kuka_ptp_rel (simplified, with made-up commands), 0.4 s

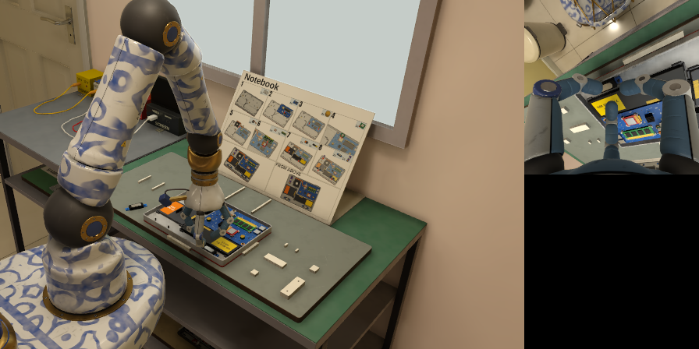R joints 9 23 14 132 -19 32 -9, 371 -1 52, -8 -9 -99, 86 50 -12, 27, tips 0 -21 133, 18 10 132, -19 11 133. Torso joints 519. Base. Camera -360 -677 812, 70 50 -50, 61 -79 7

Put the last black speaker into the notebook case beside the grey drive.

PTP_REL {A1 -2.23, A2 -0.38, A3 -0.10, A4 -0.25, A5 1.16, A6 0.51, A7 4.08}
GRIP(22.4)
SET_thumb({thumb_x 0.0, thumb_y 2.1, thumb_z -1.4})
SET_index({index_x -2.4, index_y -1.4, index_z -0.5})
SET_middle({middle_x 3.6, middle_y -2.0, middle_z -1.9})
